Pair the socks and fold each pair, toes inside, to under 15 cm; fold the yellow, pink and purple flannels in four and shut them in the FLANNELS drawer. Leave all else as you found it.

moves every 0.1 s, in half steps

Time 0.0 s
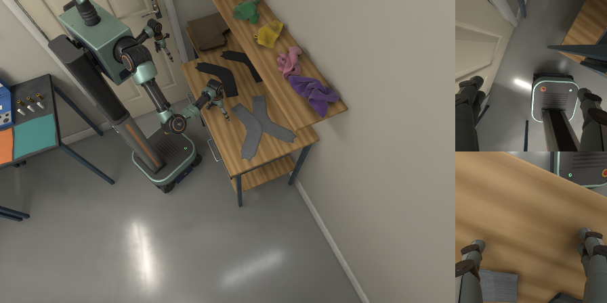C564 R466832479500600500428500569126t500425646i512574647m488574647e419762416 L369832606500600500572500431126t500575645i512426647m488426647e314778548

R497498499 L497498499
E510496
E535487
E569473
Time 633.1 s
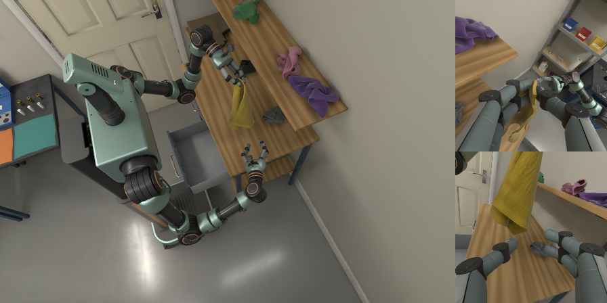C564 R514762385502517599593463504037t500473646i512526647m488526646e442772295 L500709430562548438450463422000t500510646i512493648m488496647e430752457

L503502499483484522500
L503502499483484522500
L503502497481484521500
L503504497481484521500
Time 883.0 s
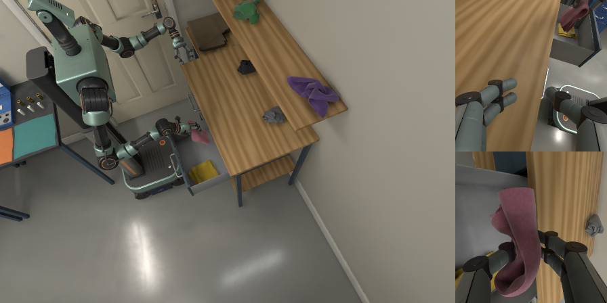C564 R436825444560573534568432525011t500480646i512508647m488508648e331787387 L415809566535568436419488443039t500529646i512472646m488472646e323781570

R494540511
R494538511501500498500
R496538511501500498500
R496538511501500496500
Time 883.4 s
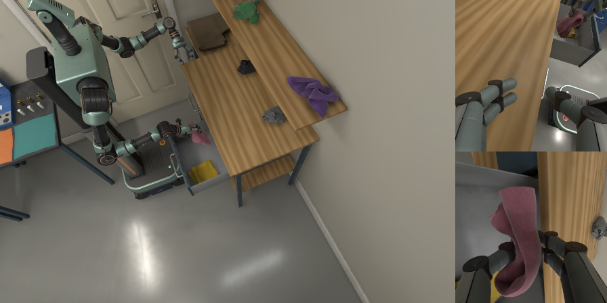C564 R435834447561571534567430525011t500480646i512508647m488508648e327789394 L415809566535568436419488443039t500529646i512472646m488472646e323781570

R503532510502500494500
R508526507502500494500
R512520507502500494500
R512520507501500496500
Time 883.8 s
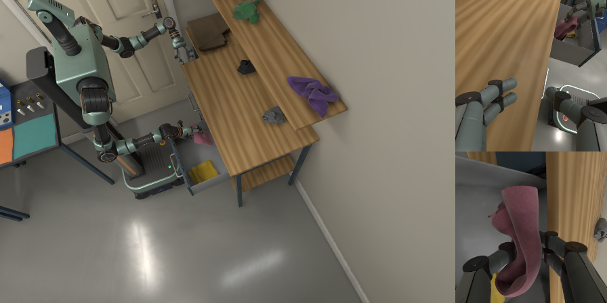C564 R437840449564568535564427524011t500480646i512508647m488508648e327790398 L415809566535568436419488443039t500529646i512472646m488472646e323781570

R512520507501500496500
R512520507502500494500
R512522507502500494500
R511522506502500494500
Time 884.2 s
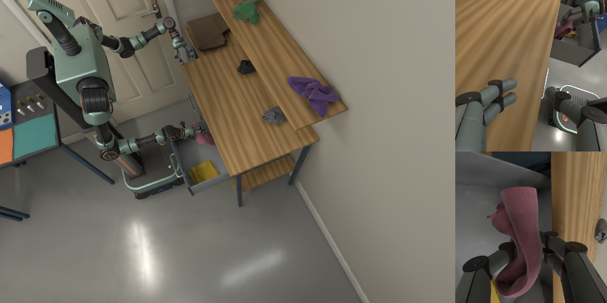C564 R440845451566566536562425523011t500481646i512508647m488508648e329791401 L415809566535568436419488443039t500529646i512472646m488472646e323781570

R512522507502500494500
R512522507502500494500
R513520505502500494500
R511520504502500494500
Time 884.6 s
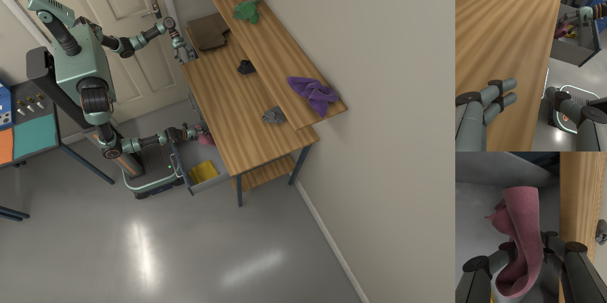C564 R443850452569562537559422522011t500481646i512509647m488508648e331792403 L415809566535568436419488443039t500529646i512472646m488472646e323781570

R506520502
R500520500
R493512497499500502500
R485504494
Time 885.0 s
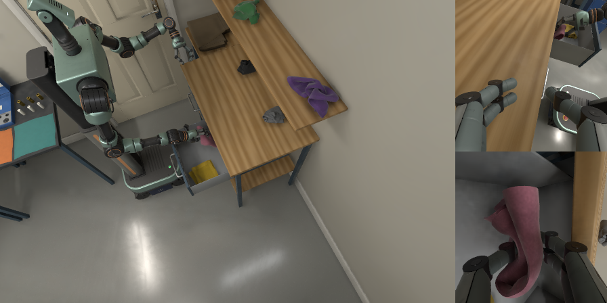C564 R444854453569562537558422522011t500481646i512509647m488508648e332792405 L415809566535568436419488443039t500529646i512472646m488472646e323781570

R482500491499500504500
R480500490498500506500
R480500490498500506500
R482500491499500504500
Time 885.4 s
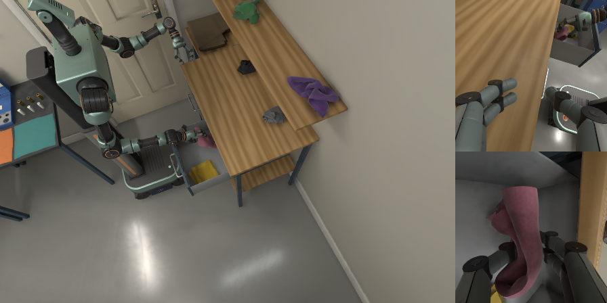C564 R440855451567565536561424523011t500481646i512509647m488508648e330792403 L415809566535568436419488443039t500529646i512472646m488472646e323781570

R482500491499500504500
R480500490499500504500
R480500490499500504500
R482500491499500504500
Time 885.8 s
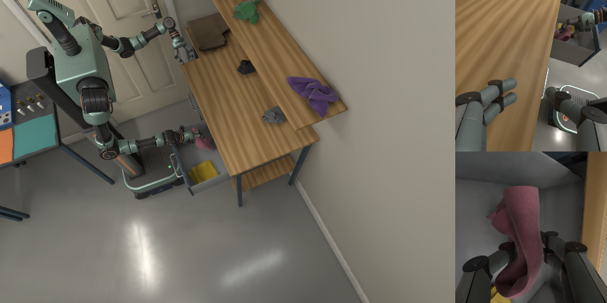C564 R436855449566567535563426524011t500481646i512509647m488508648e327791401 L415809566535568436419488443039t500529646i512472646m488472646e323781570

R482502491498500506500
R484504492497500507500
R484504492499500508500
R483504489497500507500
